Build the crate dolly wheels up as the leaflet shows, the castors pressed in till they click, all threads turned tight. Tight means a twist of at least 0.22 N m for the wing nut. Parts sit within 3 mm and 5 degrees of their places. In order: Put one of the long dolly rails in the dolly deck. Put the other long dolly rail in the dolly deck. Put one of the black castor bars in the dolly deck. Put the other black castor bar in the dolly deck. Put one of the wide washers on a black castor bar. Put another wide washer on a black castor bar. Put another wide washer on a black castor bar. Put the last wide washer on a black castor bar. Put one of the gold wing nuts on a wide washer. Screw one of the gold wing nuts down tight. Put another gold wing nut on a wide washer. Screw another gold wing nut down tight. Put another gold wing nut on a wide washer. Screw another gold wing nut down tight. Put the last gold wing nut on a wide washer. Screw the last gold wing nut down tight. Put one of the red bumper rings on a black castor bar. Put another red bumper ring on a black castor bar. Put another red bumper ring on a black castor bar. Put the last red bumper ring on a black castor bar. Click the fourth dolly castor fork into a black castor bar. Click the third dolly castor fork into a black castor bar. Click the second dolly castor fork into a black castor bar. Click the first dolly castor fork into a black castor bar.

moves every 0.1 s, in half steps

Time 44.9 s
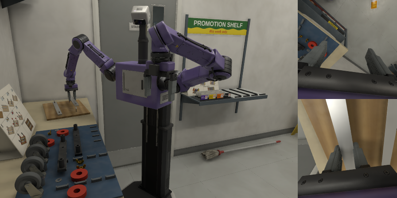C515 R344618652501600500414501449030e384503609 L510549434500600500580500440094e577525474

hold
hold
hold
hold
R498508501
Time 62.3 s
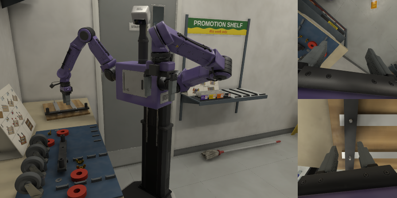C515 R349610611500600500431500572051e400490597 L510549434500600500580500440094e577525474

R506408413502418499500e580474420
R509434393502416499500e566484432
R511456383500414497500
R511476380500412497500
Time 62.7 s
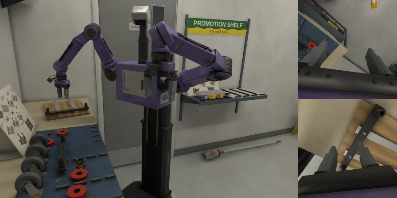C515 R351598596500600501406499535051e412486586 L510549434500600500580500440094e577525474

R511488383500412497500
R514496386500412500500
R515498388500412500500
R514500391500412500500
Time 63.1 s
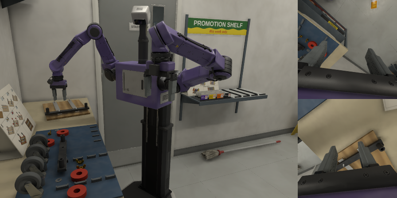C515 R353596578500600502401500487051e415485584 L510549434500600500580500440094e577525474

R517500394500414500500
R518500398500414500500
R519500400500414500500
R520500401500414500500
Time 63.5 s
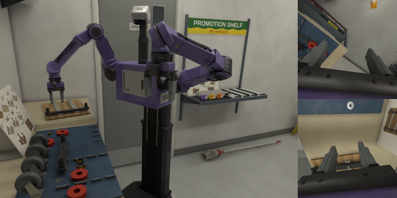C515 R355596562498600502418500443051e415486582 L510549434500600500580500440094e577525474

R523500402500414500500
R525500403500414500500
R526500405500414500500
R527500406498414501500e477510498
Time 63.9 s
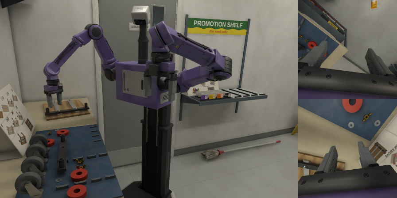C515 R359596546497600502454501411051e414487580 L510549434500600500580500440094e577525474

R530500406498414501500
R533500407498414501500
R533498407498414501500
R535500407500414500500
